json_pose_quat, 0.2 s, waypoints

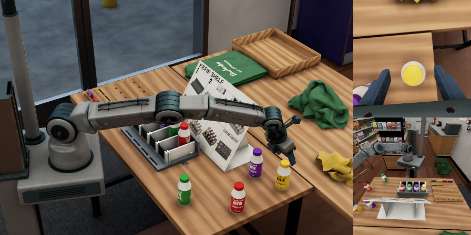R 838 -138 140, 39 14 -91, 35 -94 0, 65. Base. Camera 150 -1624 1438, 15 80 -58, 98 -19 0
{"arm": {"position": [0.838, -0.138, 0.140], "rotation": [0.037, -0.962, -0.175, -0.207], "gripper": 0.065}, "base": [0.000, 0.000, 0.000]}

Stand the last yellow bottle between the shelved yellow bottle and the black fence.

{"arm": {"position": [0.838, -0.138, 0.136]}}
